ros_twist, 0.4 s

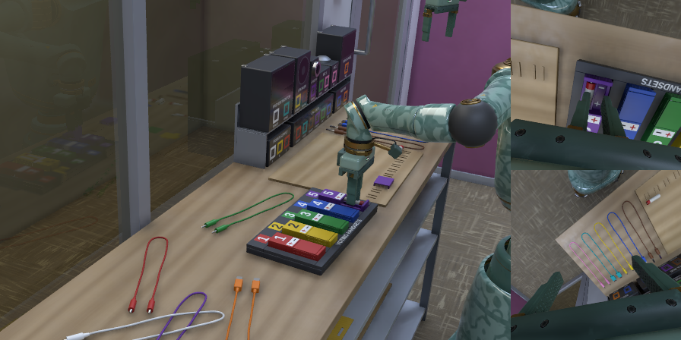R 478 -186 1109, 0 0 -100, 19 98 0, 110. L 339 490 843, 0 -1 -100, -17 98 -1, 19. Base. Camera -379 1810 1555, 56 -73 -40, -78 -62 4

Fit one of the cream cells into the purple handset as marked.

right_twist: {linear: {x: 0.000, y: 0.000, z: 0.000}, angular: {x: 0.00, y: 0.00, z: 0.00}}
right_gripper: {position: 0.110}
left_twist: {linear: {x: 0.014, y: -0.053, z: 0.062}, angular: {x: 0.01, y: -0.01, z: -0.21}}
left_gripper: {position: 0.019}
cmd_vel: {linear: {x: 0.000, y: 0.000}, angular: {z: 0.000}}
